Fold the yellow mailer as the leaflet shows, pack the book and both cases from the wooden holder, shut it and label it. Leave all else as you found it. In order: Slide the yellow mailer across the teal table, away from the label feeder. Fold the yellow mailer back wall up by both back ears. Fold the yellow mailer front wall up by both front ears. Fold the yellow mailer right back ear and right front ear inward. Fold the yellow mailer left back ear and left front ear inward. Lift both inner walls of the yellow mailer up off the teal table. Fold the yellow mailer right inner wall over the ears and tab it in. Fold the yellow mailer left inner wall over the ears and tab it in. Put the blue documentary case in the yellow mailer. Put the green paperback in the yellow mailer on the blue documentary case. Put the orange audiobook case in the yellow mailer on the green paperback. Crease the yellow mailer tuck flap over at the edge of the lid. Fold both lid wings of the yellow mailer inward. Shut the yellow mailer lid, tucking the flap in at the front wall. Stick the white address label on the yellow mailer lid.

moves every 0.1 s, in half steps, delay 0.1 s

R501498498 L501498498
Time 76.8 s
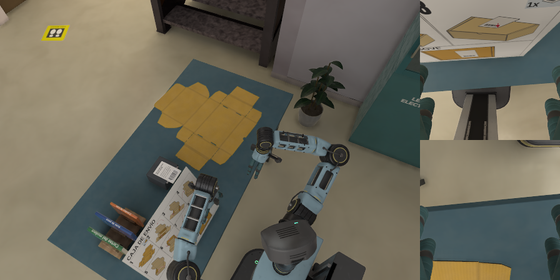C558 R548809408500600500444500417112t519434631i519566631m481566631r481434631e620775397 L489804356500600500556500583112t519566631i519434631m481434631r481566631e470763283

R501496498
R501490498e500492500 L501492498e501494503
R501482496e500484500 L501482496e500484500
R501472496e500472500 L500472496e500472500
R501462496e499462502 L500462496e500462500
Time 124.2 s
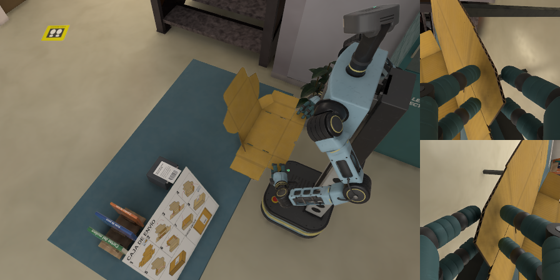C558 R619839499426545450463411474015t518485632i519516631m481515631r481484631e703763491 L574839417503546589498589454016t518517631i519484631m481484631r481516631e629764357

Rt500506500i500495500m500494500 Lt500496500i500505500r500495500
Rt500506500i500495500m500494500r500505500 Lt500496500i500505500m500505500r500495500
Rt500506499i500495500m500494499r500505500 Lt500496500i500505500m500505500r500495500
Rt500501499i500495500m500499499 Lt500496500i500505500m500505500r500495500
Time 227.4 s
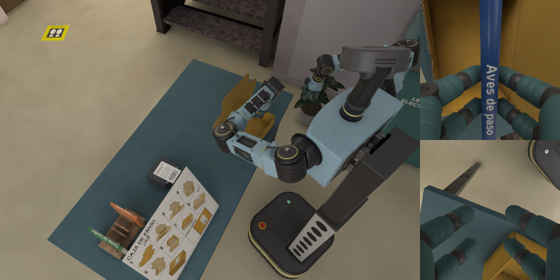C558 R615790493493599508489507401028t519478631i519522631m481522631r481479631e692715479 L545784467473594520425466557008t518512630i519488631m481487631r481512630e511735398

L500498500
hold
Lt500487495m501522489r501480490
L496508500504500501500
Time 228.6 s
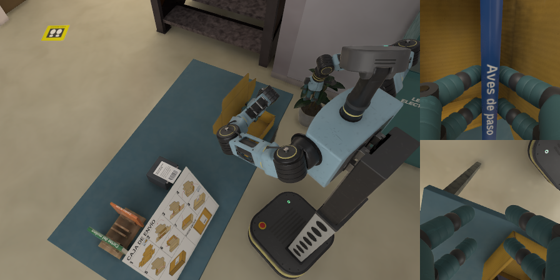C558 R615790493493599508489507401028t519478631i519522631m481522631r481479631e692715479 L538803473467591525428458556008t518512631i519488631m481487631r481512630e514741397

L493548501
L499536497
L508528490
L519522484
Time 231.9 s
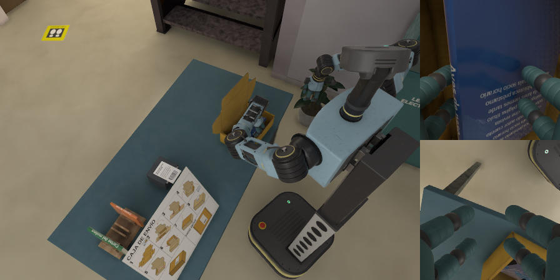C558 R615790493493599508489507401028t519478631i519522631m481522631r481479631e692715479 L545825469492600506421490561062t518539631i519461631m481460631r481539631e521749397

L496510500i500496500r500504500
L496510500499500497500t500505500i500495500m500496500r500506500
L496508499i500496500
L496508499500500500500t500505500i500495500m500496500r500505500
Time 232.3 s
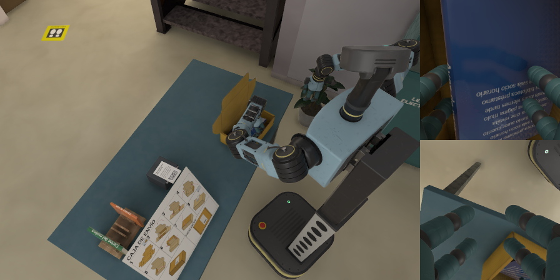C558 R615790493493599508489507401028t519478631i519522631m481522631r481479631e692715479 L544827469494600504421493561072t518544631i519456631m481455631r481544631e522749398

L496508499502500501500i500496500r500504500
L496510500503500503500t500505500i500495500m500495500r500505500
L497510501503500503500i500496500m500495500r500504500
L497508501505500504500t500505500i500495500m500494500r500505500
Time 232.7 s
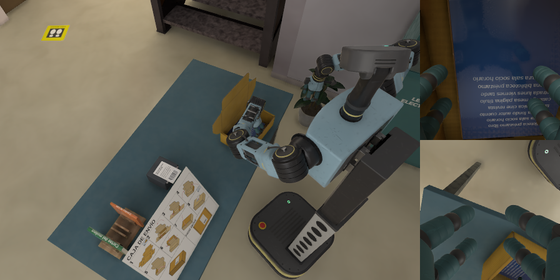C558 R615790493493599508489507401028t519478631i519522631m481522631r481479631e692715479 L543829469494600505421492561082t518549631i519451631m481451631r481549631e523750398

L497508501505500504500i500496500r500504500
L496510500504500506500t500505500i500495500m500495500r500505500
L496510500504500506500i500495500r500504500
L496510500504500506500t500505500i500494500m500495500r500506500
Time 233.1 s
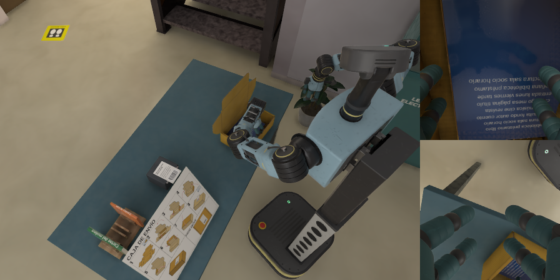C558 R615790493493599508489507401028t519478631i519522631m481522631r481479631e692715479 L543831470491599507421489561092t518555631i519446631m481445631r481554631e524750398

L496510500504500506500
L496510499506500507500
L500508496
L505502493
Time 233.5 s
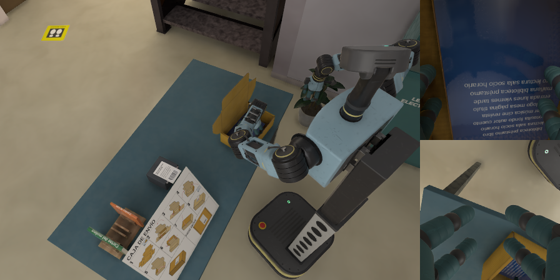C558 R615790493493599508489507401028t519478631i519522631m481522631r481479631e692715479 L542832471488599509422484560101t518559631i519441631m481441631r481559631e524751398

L508500490
L508498490
hold
hold
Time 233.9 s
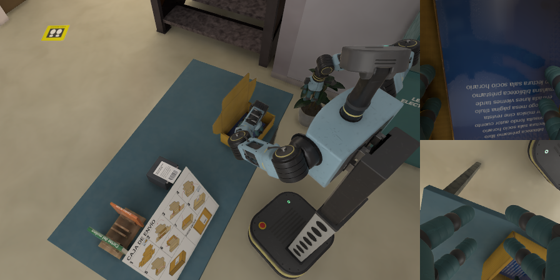C558 R615790493493599508489507401028t519478631i519522631m481522631r481479631e692715479 L543833470487599510422483560102t518559631i519441631m481441631r481559631e524751397

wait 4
L499498497
hold
hold
L500484496
L500470496
L501450496
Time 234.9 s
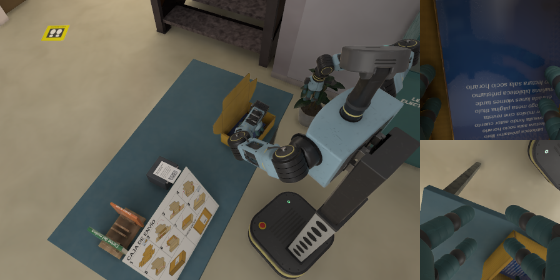C558 R615790493493599508489507401028t519478631i519522631m481522631r481479631e692715479 L543832469487599510422483560102t518559631i519441631m481441631r481559631e523751397

L502438494t500493500i500506500m500506500r500494500
L502424494t500487500i500512500m500512500r500488500e470472501
L500414494500498500500t500487500i500512500m500512500e467468502
L493406486498494499500t500487500i500511500m500512500r500489500
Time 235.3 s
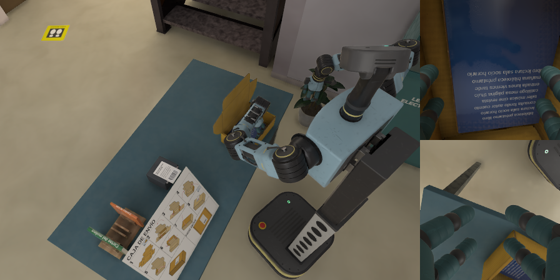C558 R615790493493599508489507401028t519478631i519522631m481522631r481479631e692715479 L544823469487599511422483560090t518552631i519446631m481446631r481554631e519748396

L483402474499486497500t500487500i500512500m500512500r500489500
L465412453500474496500t500488500i500512500m500512500r500489500
L450428437500464496500t500488500i500512500m500512500r500489500
L438442423500456496500t500495500i500512500m500512500r500488500
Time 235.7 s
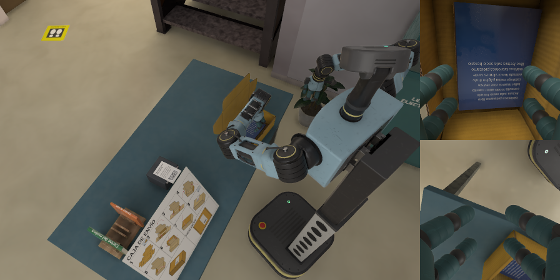C558 R615790493493599508489507401028t519478631i519522631m481522631r481479631e692715479 L541807465487599510417484553057t518534631i519462631m481462631r481540631e509743391

L432448417499452493500t500495500i500510500m500510500r500488500
L431450414499450493500t500496500i500505500m500505500r500495500
L429452413499450493500t500499500i500501500m500501500
L429454415500450496500t500495499i500507498m500507498r500493498
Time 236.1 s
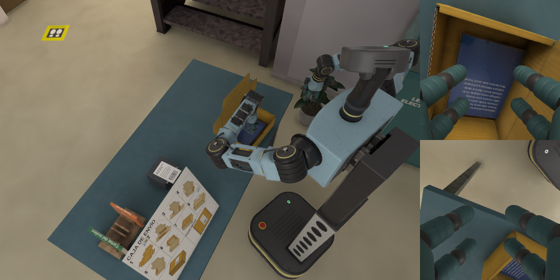C558 R615790493493599508489507401028t519478631i519522631m481522631r481479631e692715479 L530798452489599507405487530040t518528631i519471631m481472631r481529631e500741378

L424458415498450495500t500499500i500501500m500501500r500498500
L419462418498452495500t500494499i500510498m500510498r500490498
L412466419499454493500t500501501i500499501m500499501r500500501
L405472421500456494500r500501500
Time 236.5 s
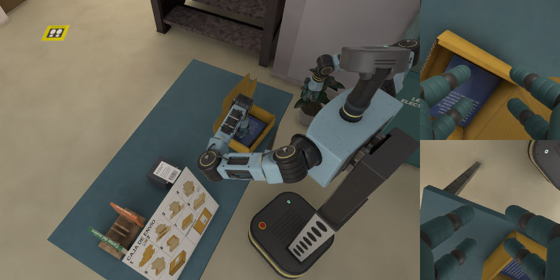C558 R615790493493599508489507401028t519478631i519522631m481522631r481479631e692715479 L518791439490599504401490504031t518524630i519477630m481477630r481524630e494738364

L399476425500456496500i500496501m500496501
L391482428500458496500t500501500
L384486430500460496500
L379492432500462496500
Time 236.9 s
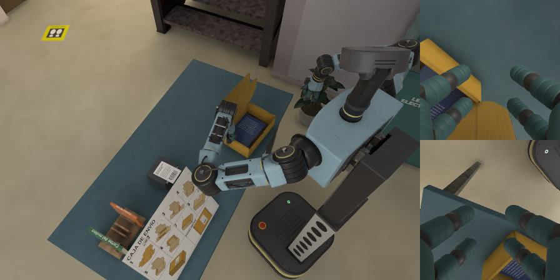C558 R615790493493599508489507401028t519478631i519522631m481522631r481479631e692715479 L502788427493600502402493479037t518526631i519474631m481474631r481526631e491732349

L374494434500464496500e496462436
L371496435499464497500e498462447
L369496434499464497500
L371496435499464497500
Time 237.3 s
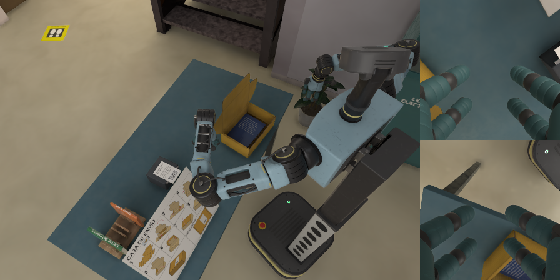C558 R615790493493599508489507401028t519478631i519522631m481522631r481479631e692715479 L481787417495600501408496460037t518526631i519474631m481474631r481526631e491726339

L371498435500464496500
L371498435501466498500
L371498435501466498500
L371498435501464498500
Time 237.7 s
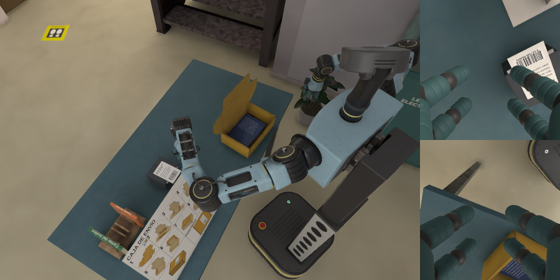C558 R615790493493599508489507401028t519478631i519522631m481522631r481479631e692715479 L460787406498600500418499443037t518526631i519473631m481474631r481526631e491724336

L374498438501464498500
L389498444501468498500
L408498454499474497500
L441498470
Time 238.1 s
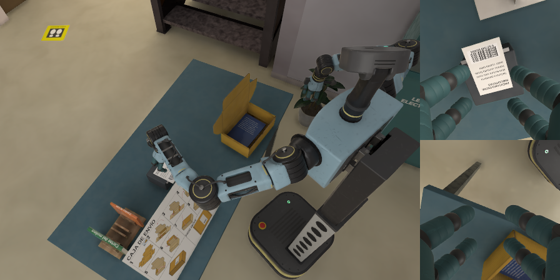C558 R615790492493599508489507401028t519478631i519522631m481522631r481479631e692715479 L440786397500600501431501428037t518526631i519473631m481474631r481526631e490724339

hold
hold
hold
hold
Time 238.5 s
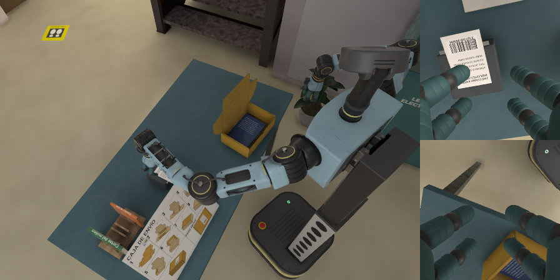C558 R615790492493599508489507401028t519478631i519522631m481522631r481479631e692715479 L435786394501600500434501425037t518526631i519473631m481474631r481526631e490725341

hold
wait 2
L504500501
hold
hold
